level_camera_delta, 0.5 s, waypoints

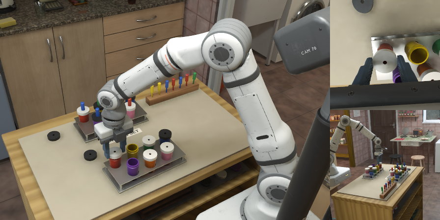R -125 807 829, -1 100 1, 83 0 57, 45. Base. Camera 1815, 3 61 79, 100 -5 0

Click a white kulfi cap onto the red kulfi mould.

R500512500500500500515 B500500500
